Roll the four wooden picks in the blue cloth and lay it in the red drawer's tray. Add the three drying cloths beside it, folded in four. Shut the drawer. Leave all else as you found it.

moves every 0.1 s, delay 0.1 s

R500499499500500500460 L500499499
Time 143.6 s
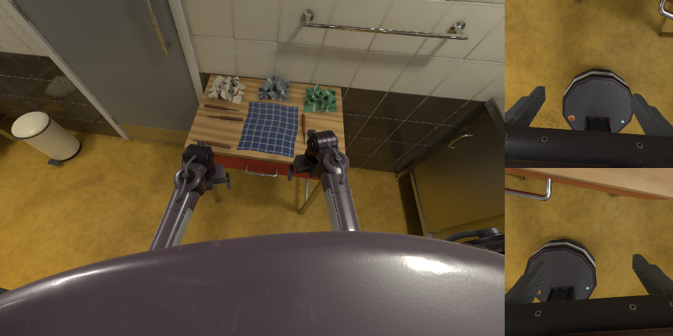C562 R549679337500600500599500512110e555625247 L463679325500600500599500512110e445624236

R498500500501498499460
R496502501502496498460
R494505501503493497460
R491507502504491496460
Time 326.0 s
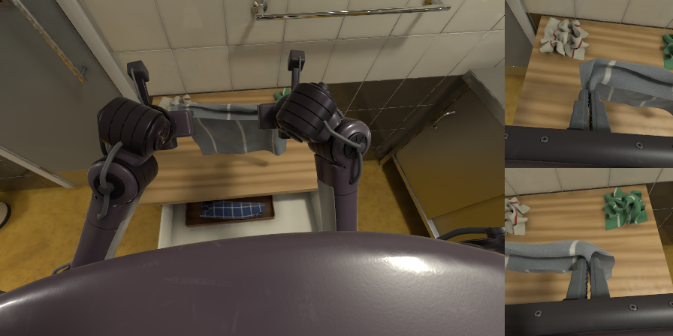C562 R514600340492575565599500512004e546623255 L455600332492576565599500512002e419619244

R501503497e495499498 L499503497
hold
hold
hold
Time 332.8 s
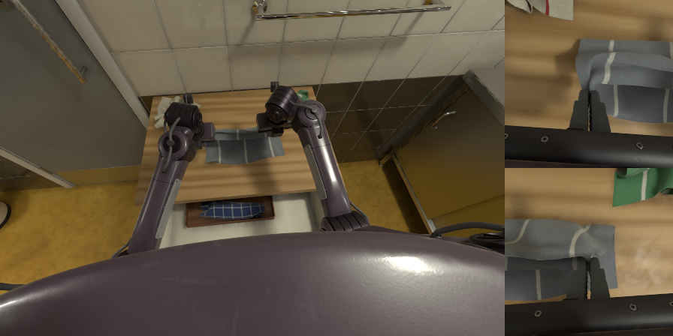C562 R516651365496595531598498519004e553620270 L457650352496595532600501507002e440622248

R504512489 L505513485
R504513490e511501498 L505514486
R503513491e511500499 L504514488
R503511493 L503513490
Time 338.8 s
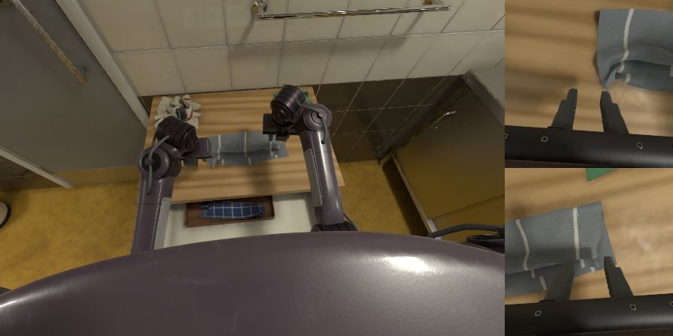C562 R520648359501598522600501491038e546620268 L455647337497596528599500512029e445624238

R491501499498517504500 L487499504
R491501499498517503500 L487499503
R492501500498517503500 L487498503
R492501500498518503500 L487498503
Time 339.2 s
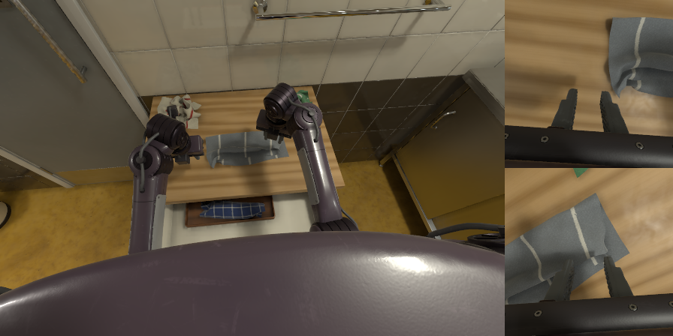C562 R517649359501598518593505464038e545620270 L449647339497596528599500512029e446624240

R491502500498517503500 L488499503
R492502500498517503500 L488499503501500501500
R491501500498517503500 L487498503
R491500499498517503500 L487498503
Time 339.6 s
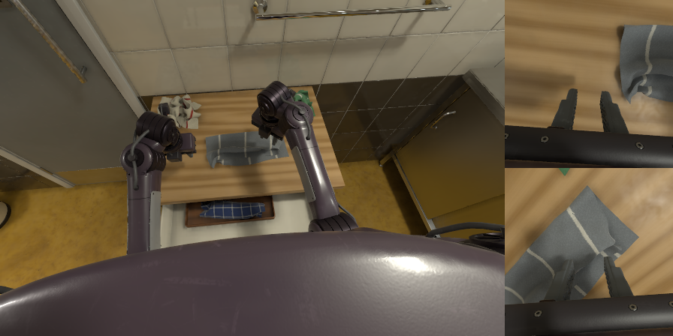C562 R513650359501599514580507440038e545619272 L443647341496596529599500512029e447624241

R491501499498517503500 L487499503
R492502500498517503500 L487499503
R492501500499517503500 L488498503
R492502500498518503500 L488498503501500500500
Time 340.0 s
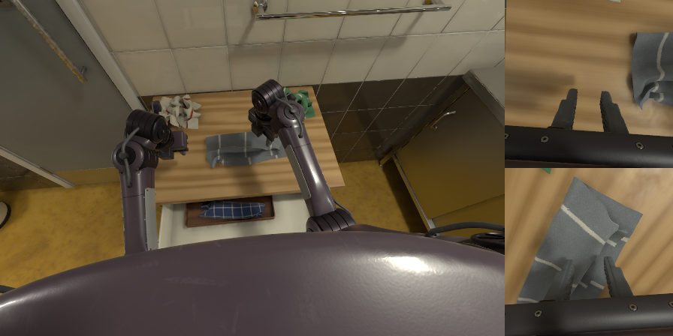C562 R509651359500599511561508421038e544618274 L437646343496596529599500512029e447624243

R492503499497518502500 L487498503
R492505499497517502500 L487498504
R494508499496516501500 L488498504e502497511
R495509498496516500500 L488499503e502497510
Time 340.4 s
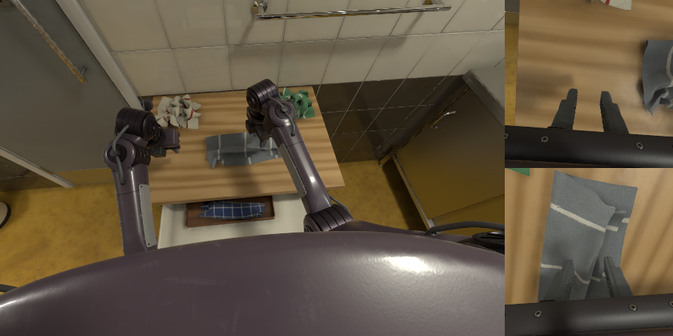C562 R505653359500600506537506407038e542616276 L431646345496595530599500512029e448623246

R495509498496515500500 L489499503e499498508
R495507498496513500500 L491499502e498499506
R496504498497510500500 L493498501e498499505
R498503498499506500500 L495498500e498499504
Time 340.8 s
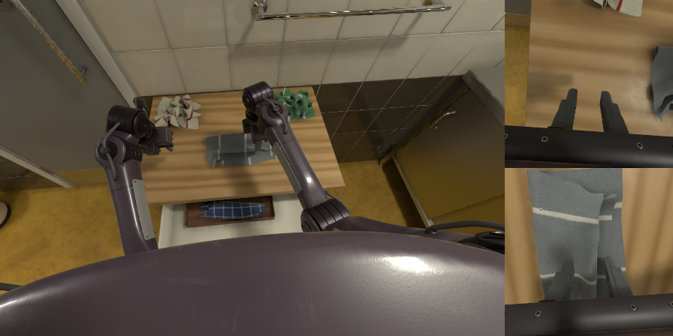C562 R503657359501600499516499401038e540615278 L427646346496595530599500511029e448623248

L498499500501499500500e498500503
hold
R501499499500500501500
hold
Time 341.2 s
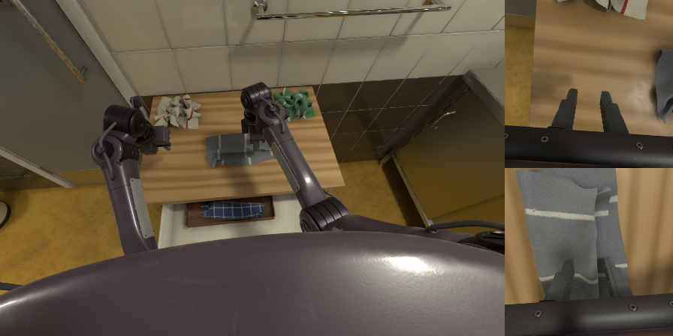C562 R502658359501600499512499401038e540615278 L426646346496595530599500512029e448623248

R501500499500500500500 L501499499
hold
hold
R501499499 L502499499
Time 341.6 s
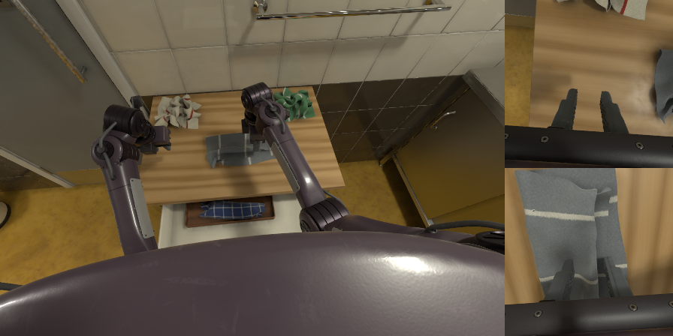C562 R502658359500600499512499401038e540615278 L426646346496595530599500512029e448623248

hold
hold
R501507499
R501515499
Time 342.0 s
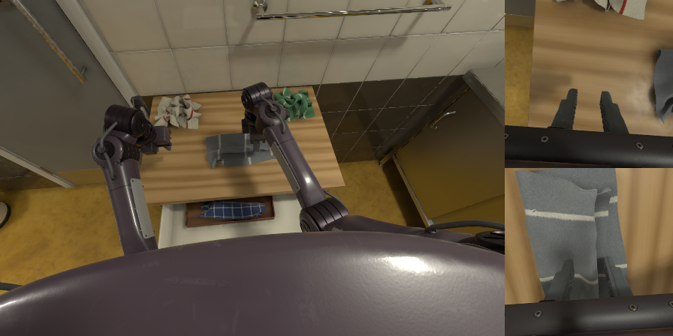C562 R502658359500600499512499401038e540615278 L426646346496595530599500512029e448623248

R501517498
R501515498
R501509499
hold
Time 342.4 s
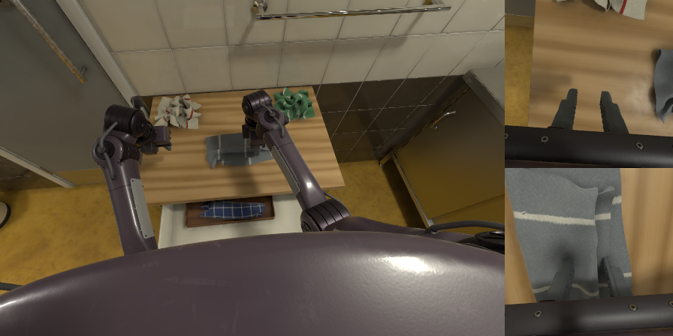C562 R503665358500600498512498401038e541616277 L426646346496595530599500512029e448623248

hold
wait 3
R500498499
hold
hold
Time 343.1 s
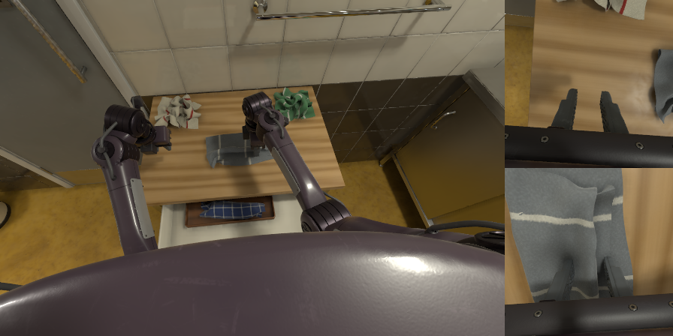C562 R503665358500600499512499401038e541616277 L426646346496595530599500512029e448623248

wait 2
R501501500
hold
R501501499
hold
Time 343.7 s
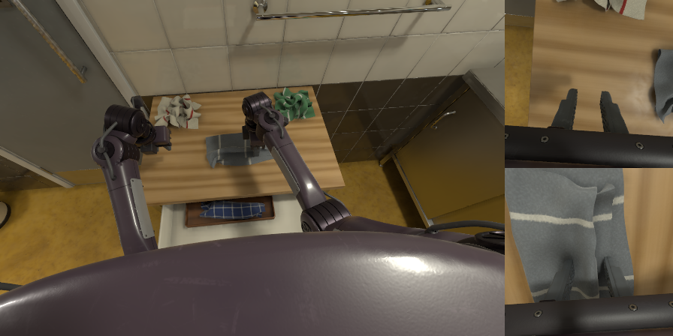C562 R503666359500600499512499401038e541616277 L426646346496595530599500512029e448623248

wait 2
R501501497499500500530
R501501494
R501501491
R502501490
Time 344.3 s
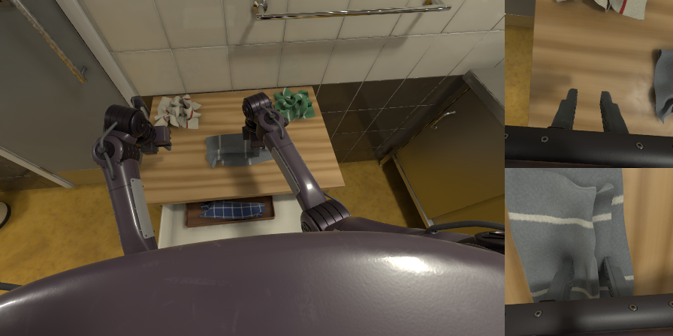C562 R503666357500600498512498401038e541616276 L426646346496595530599500512029e448623248

R502501491
R501502495
L500499499
hold
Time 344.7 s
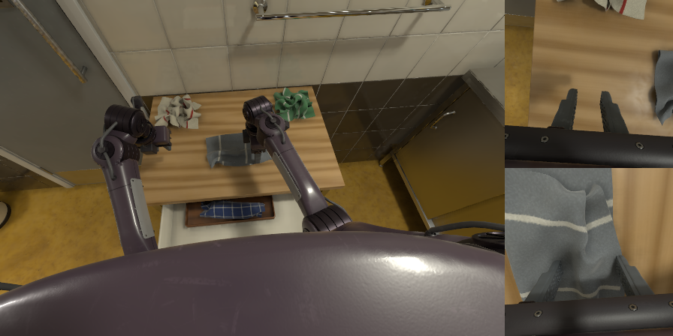C562 R503666355500600498512498401068e542617274 L426646346496595530599500512029e448623249

L501499499
hold
hold
R501493499500500500490
R500486499500499500490
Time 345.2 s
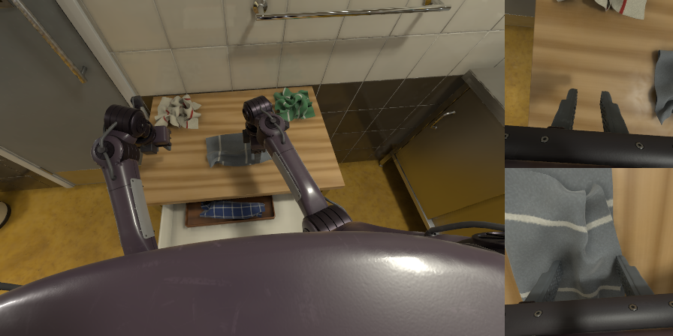C562 R503665355500600498512498401068e542617274 L426646346496595530599500512029e448623248

R499482499500496500472
R499482499501492499500
R499486501502488499500
R499491501502484499500
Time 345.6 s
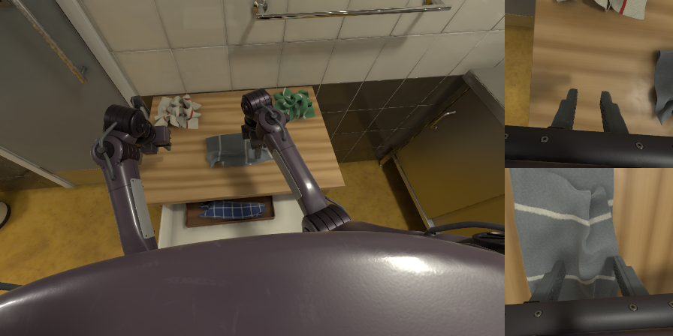C562 R502658355501600500524500403047e542617275 L426645346496595530599500512029e448623248

R498494501502483499500
R498495501502483498500
R498495502502483498500
R498494502502483499500
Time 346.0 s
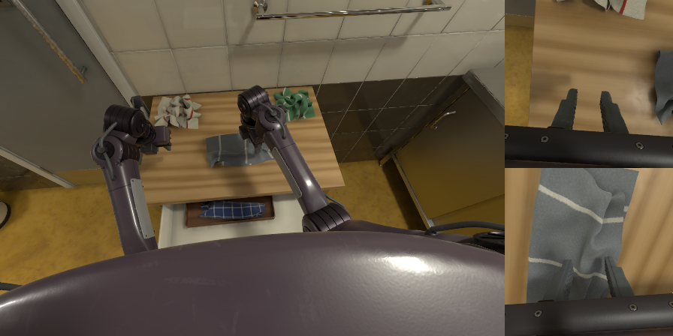C562 R501656356503600504549502413040e542617276 L426646346496595530599500512029e448623248

R498494501502483499500
R498494501502483499500
R498495501502483499500
R498495501502483499500
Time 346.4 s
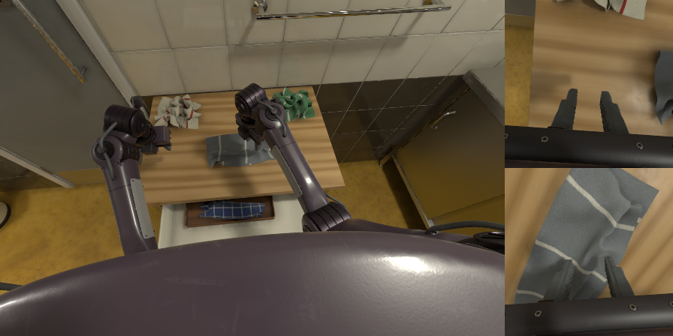C562 R500654357503600508570503429040e542616276 L426645346496595530599500512029e448623248

R498494501502483498500
R498494501502483498500
R498495501502483499500
R498494501502484499500
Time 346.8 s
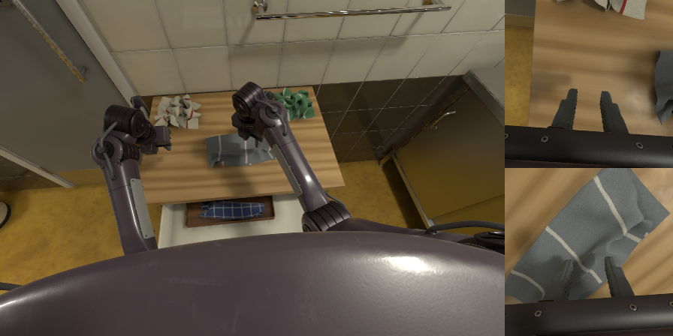C562 R499652358504599512585503447040e542616276 L426646346496595530599500512029e448623248

R498494501502484499500
R497494501502483499500
R497495501502483499500
R498494501502483499500
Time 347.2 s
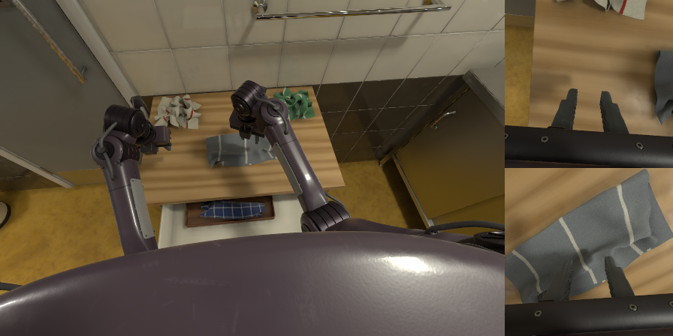C562 R497649359501599516597503474040e541616276 L426645346496595530599500512029e448623248

R498494501502483499500
R498495501503483498500
R498495501503485498500
R498495501502487499500
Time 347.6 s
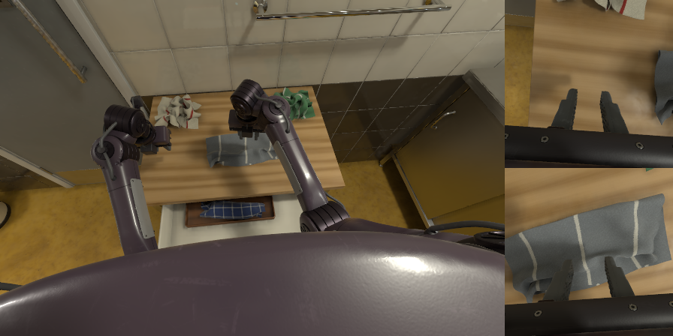C562 R496647360500598520600501500040e540616276 L426645346496595530599500512029e448623248

R498496500501489500500
R499497500500492500500
R500498499500496500500
hold
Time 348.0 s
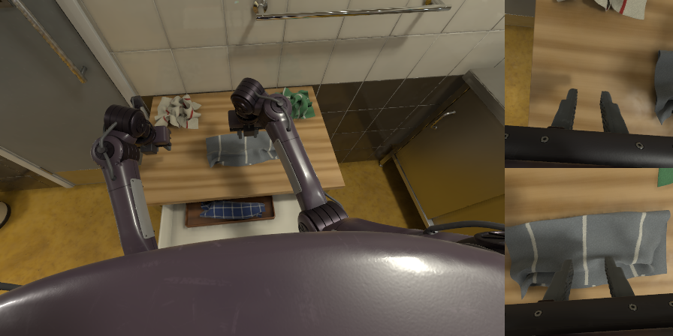C562 R495646360497598520599500512040e539616276 L426646346496595530599500512029e448623248

hold
hold
R501506500
R500514500
R500520500
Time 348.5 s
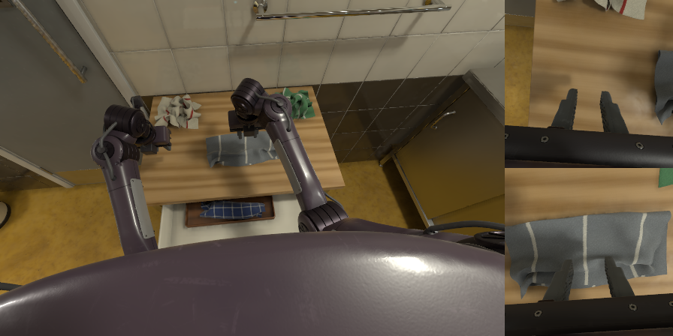C562 R495647360497598520599500512040e540616276 L426645346496595530599500512029e448623248

R501524500
R501525501
R500525501501500500500
R500521500
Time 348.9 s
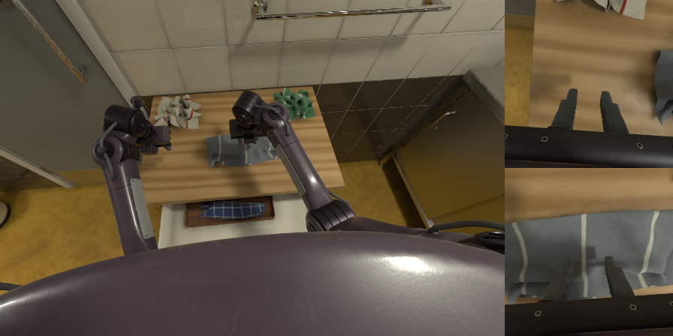C562 R495659361498598520599500512040e546616278 L426645346496595530599500512029e448623248

R500516499
R500508499
R500502499500500500500
hold
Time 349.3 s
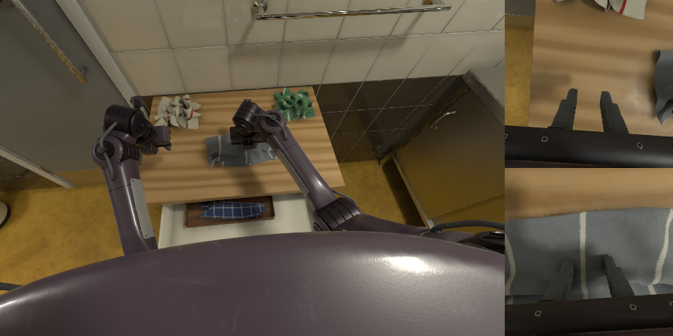C562 R495665361498598521599500512040e548616278 L426645346496595530599500512029e448623248

hold
hold
R501500499
R501501500
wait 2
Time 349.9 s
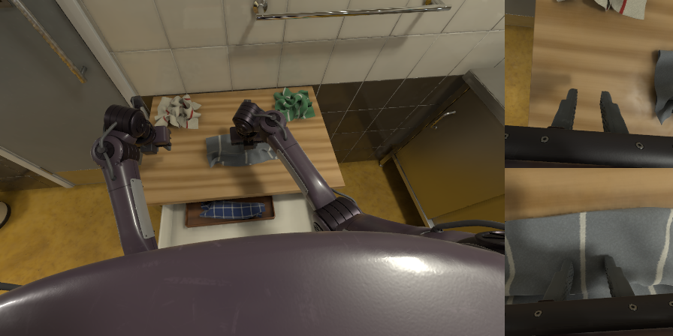C562 R495666361498598521599500512040e548616279 L426645346496595530599500512029e448623248

R500500499
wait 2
R501500499500500500493
hold
R501501499
R501502499
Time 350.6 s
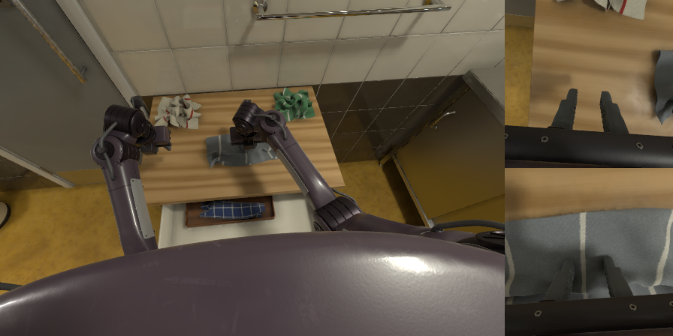C562 R495666361498598521599500512033e548616279 L426645346496595530599500512029e448623248

R501502499500500500493
hold
R501502500500500500493
hold
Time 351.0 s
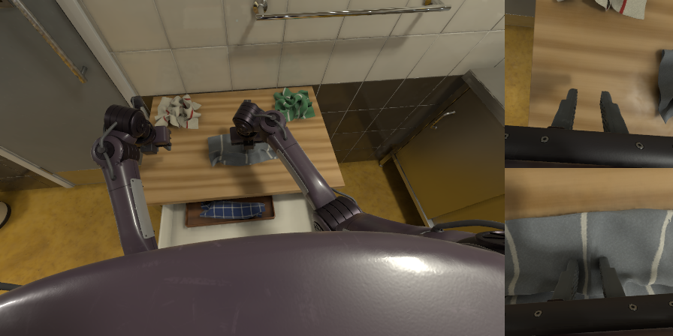C562 R495666362498598521599500512020e548616279 L426646346496595530599500512029e448623249

R501502499500500500493
hold
R501503499500500500495
hold
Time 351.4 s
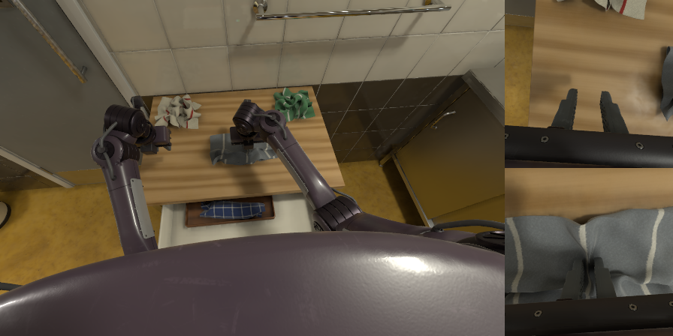C562 R495666362497598521599500512007e548616279 L426646346496595530599500512029e448623249

R501502498500500500497
hold
R501503499
hold
R501503499500500500497
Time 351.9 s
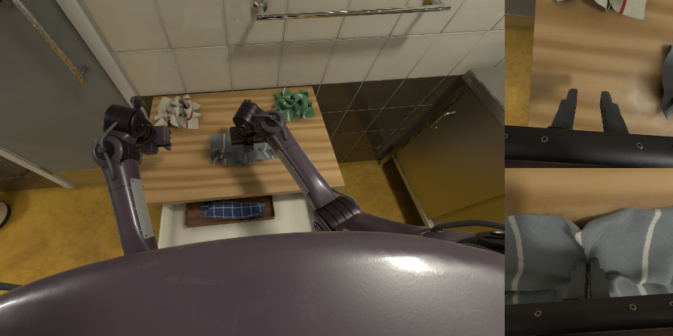C562 R495666362497598521599500512004e548616279 L426645346496595530599500512029e448623249

hold
hold
R501502499500500499504
hold
hold
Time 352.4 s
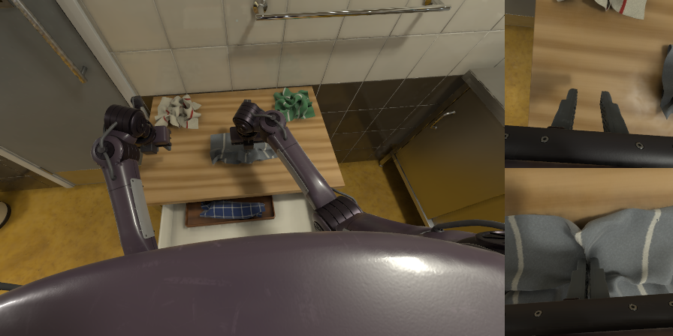C562 R495666362498598521599499512003e548616279 L426646346496595530599500512029e448623249

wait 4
R501499499
Re501496509
R500500499e502492514
Re502491515
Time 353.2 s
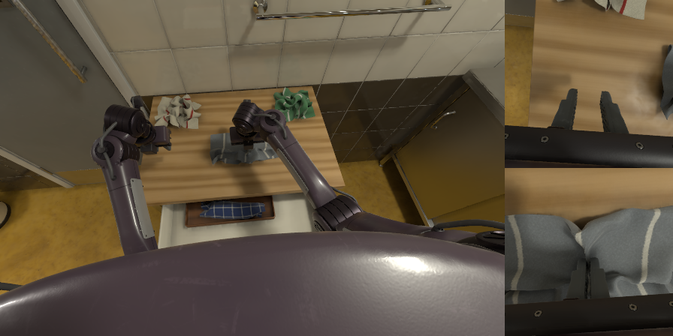C562 R495665362498598521599499512003e549615282 L426645346496595530599500512029e448622248

Re503490516
Re504490517
Re504488518
Re505487519
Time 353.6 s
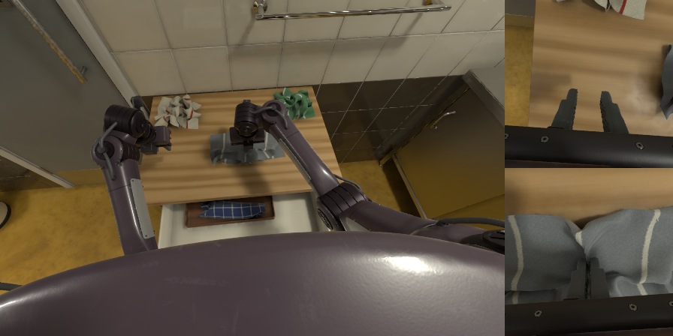C562 R495666362498598521599499512003e551611288 L426646346496595530599500512029e448623248

Re507485520
Re508484521
Re508482521
Re508482519
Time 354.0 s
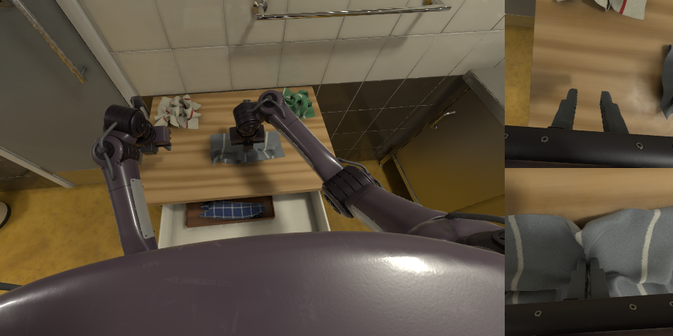C562 R495665361498598521599499512003e555604296 L426645346496595530599500512029e448623248

Re508481519
Re507480518
Re506479517
Re505478517
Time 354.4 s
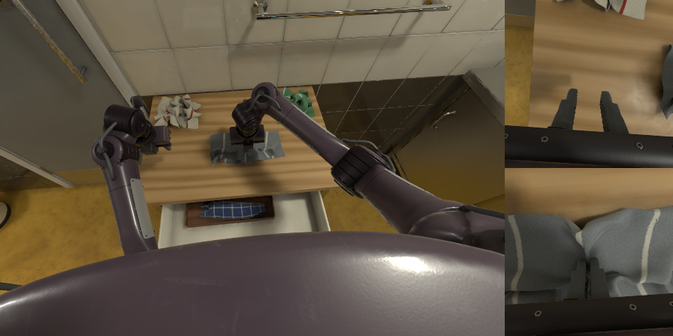C562 R495666361498598521599499512003e558596304 L426645346496595530599500512029e448623248

Re504478516
Re502477515
Re501477514
Re499477513
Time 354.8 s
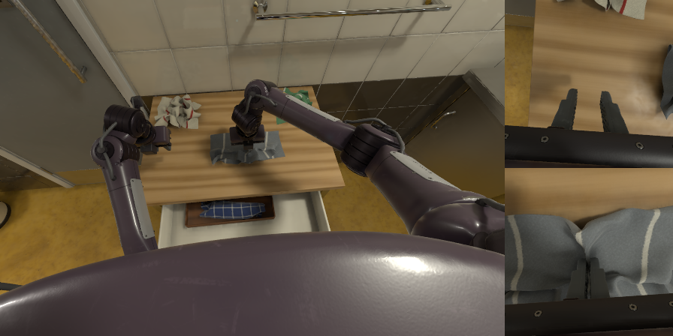C562 R495666361498598521599499512003e560586311 L426645346496595530599500512029e448623248

Re498476512
Re496476511
Re495476510
Re493476509
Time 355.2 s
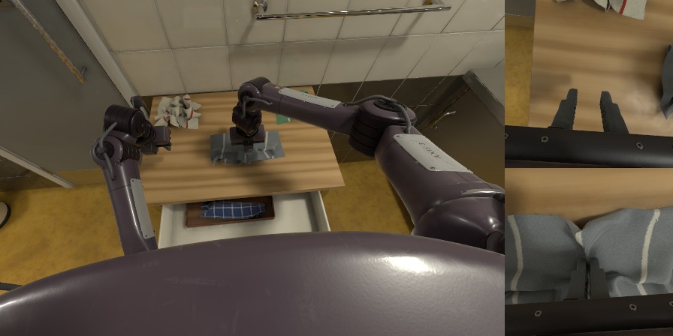C562 R495666361498598521599499512003e560575316 L426645346496595530599500512029e448623248

R500497499
R501494499e498492503
R501488498e500491503
R501481498e503491502
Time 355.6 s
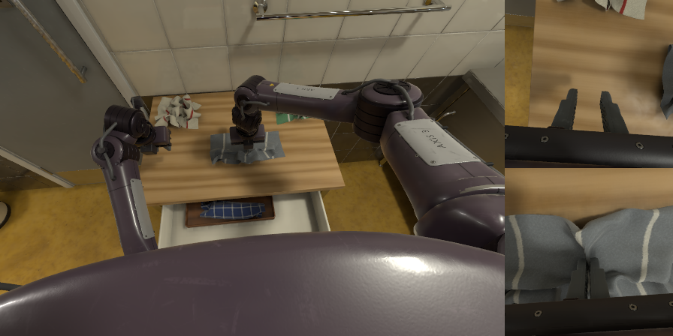C562 R495664361498598521599499512003e560569317 L426645346496595530599500512029e449623248

R500476498e503491502
R501474498e502486503
R501473497e503484503
R500473498499500501500e501486503
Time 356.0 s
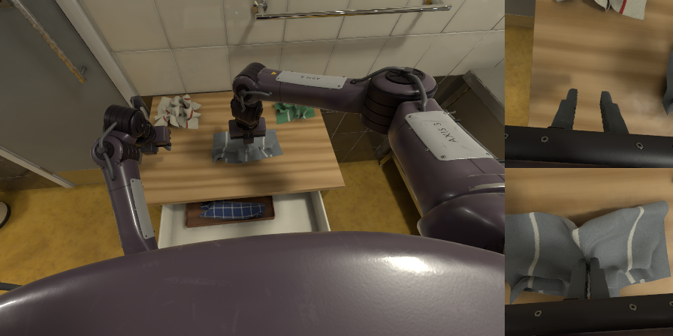C562 R495654361498598521599499512003e562564318 L426646346496595530599500512029e448623248

R500474498
R501473498
R501473497e500484502
R500473498e499483502
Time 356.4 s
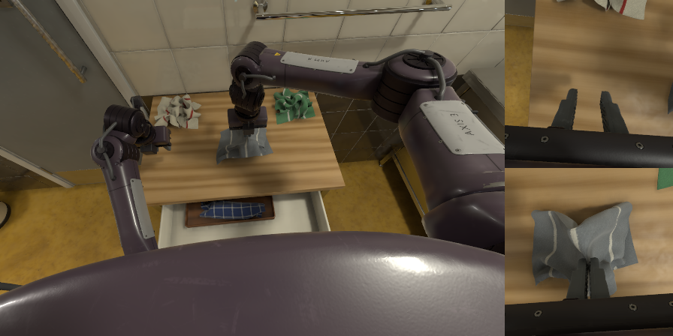C562 R495642360497598520599500512003e564557319 L426645346496595530599500512029e448622248

R500474498e500487501
R501474498e499488501
R501475498e498487501
R501478498e499486501
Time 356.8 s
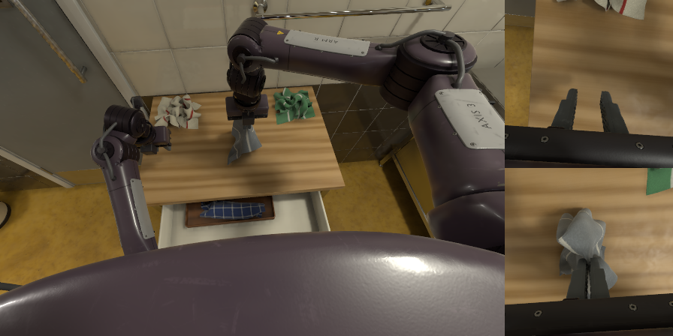C562 R495630360497598520599500512003e564551320 L426646346496595530599500512029e448623248

R501482498e498485500
R501486499e498487500
R500492499e498494500
Re499499500
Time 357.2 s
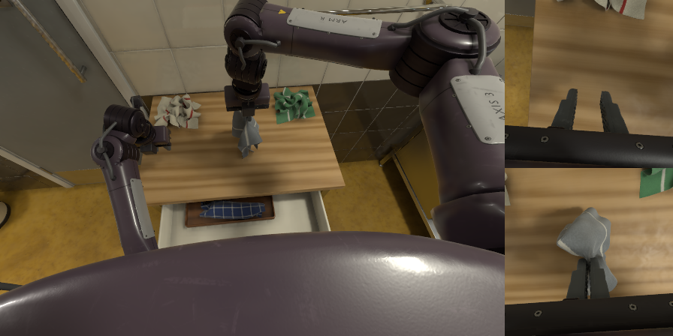C562 R495623360497598520599500512003e565546320 L426645346496595530599500512029e448623248

hold
hold
hold
hold
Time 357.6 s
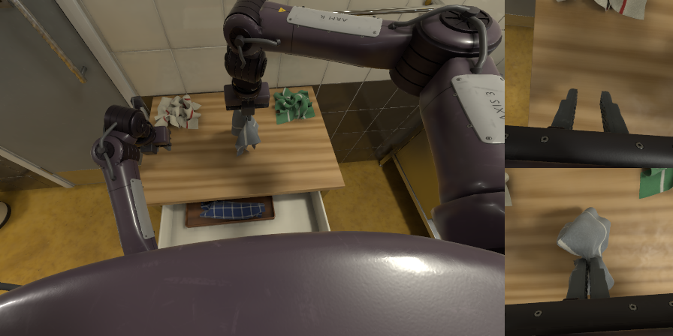C562 R495623360497598520599500512003e565546320 L426646346496595530599500512029e448623248

hold
B495500500
B483500500
B468500500
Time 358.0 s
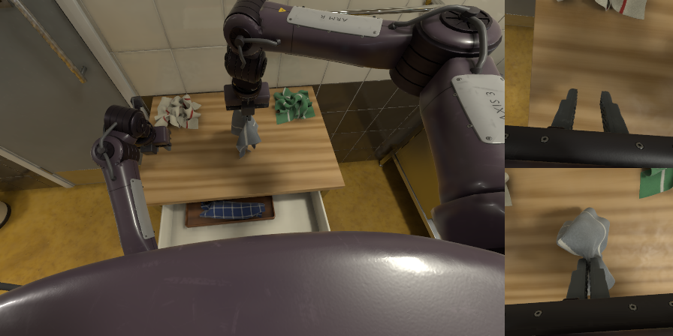C562 R495624359497598520599500512003e565546317 L426646345496595530599500512029e449623245

B455500500
B446500500
B443500500
B445500500
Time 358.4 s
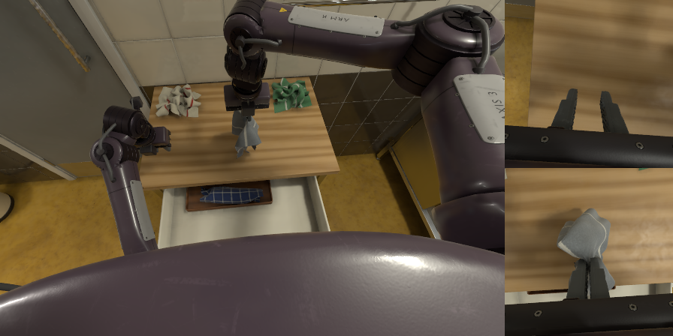C562 R495623359497598521599501512003e565546316 L426645345496595531599500512029e449623244

B451500499
R500502503 B461500499
B475500500
B489500501
